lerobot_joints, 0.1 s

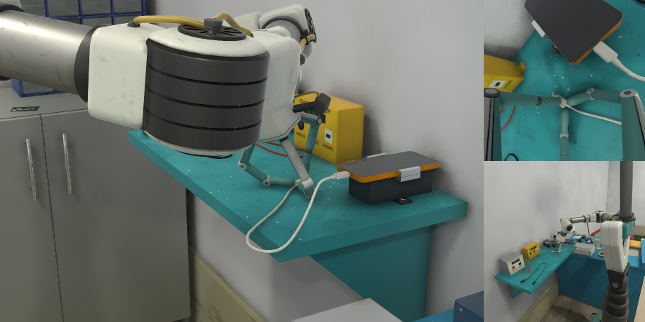R joints 85 48 -83 111 -115 67 38, 593 -72 -13, 44 23 -87, -77 -41 -49, 13, tips 0 -13 167, 11 6 167, -11 6 167. Torso joints 274. Camera 190 -1012 375, 29 91 -31, 95 -31 -1
{"j1.pos": 84.7, "j2.pos": 48.0, "j3.pos": -83.5, "j4.pos": 111.1, "j5.pos": -115.4, "j6.pos": 67.0, "j7.pos": 38.2, "grip.pos": 7, "thumb_x.pos": 0.0, "thumb_y.pos": -13.0, "thumb_z.pos": 167.2, "index_x.pos": 11.0, "index_y.pos": 6.0, "index_z.pos": 167.1, "middle_x.pos": -11.3, "middle_y.pos": 6.5, "middle_z.pos": 166.9, "t1.pos": 273.9}

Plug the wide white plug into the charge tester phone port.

{"j1.pos": 84.5, "j2.pos": 48.3, "j3.pos": -83.5, "j4.pos": 111.5, "j5.pos": -115.7, "j6.pos": 66.8, "j7.pos": 38.3, "grip.pos": 3, "thumb_x.pos": 0.0, "thumb_y.pos": -8.0, "thumb_z.pos": 167.2, "index_x.pos": 7.0, "index_y.pos": 4.0, "index_z.pos": 167.1, "middle_x.pos": -7.3, "middle_y.pos": 4.5, "middle_z.pos": 166.9, "t1.pos": 273.8}
